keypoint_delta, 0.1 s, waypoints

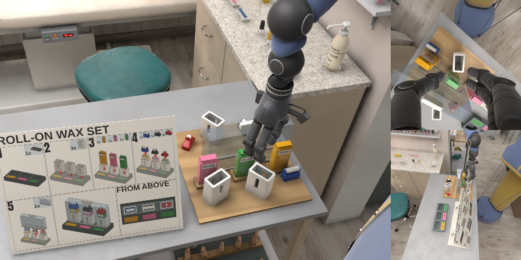R 218 795 763, -1 100 -1, -63 -1 -77, 48, tips 0 -36 177, 15 35 178, -15 35 178. Base. Camera 1831, 4 70 71, 100 -5 0

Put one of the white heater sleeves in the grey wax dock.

R503509489504501502497500496t500500500i500500500m500500500 B500500500
